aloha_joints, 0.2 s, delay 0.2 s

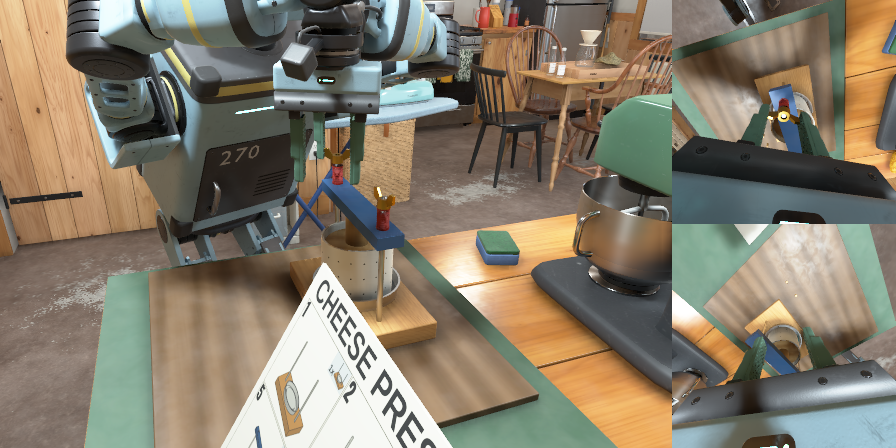R joints 152 21 -109 56 -62 101 77, 616 -209 282, -2 -1 -100, -70 -72 2, 52. L joints 137 0 -79 79 105 -105 35, 458 -65 242, 0 1 -100, 74 68 1, 40. Torso joints 356. Base. Camera 1060 -555 476, -71 57 -42, 63 78 0
[2.400, -0.003, -1.371, 1.371, 1.828, -1.828, 0.608, 0.37, 2.645, 0.370, -1.908, 0.980, -1.081, 1.771, 1.339, 0.48, 0.356, 0.000, 0.000, 0.000]

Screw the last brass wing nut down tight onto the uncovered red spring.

[2.386, -0.011, -1.352, 1.359, 1.817, -1.840, -0.275, 0.28, 2.645, 0.372, -1.908, 0.980, -1.081, 1.771, 1.338, 0.48, 0.355, 0.000, 0.000, 0.000]
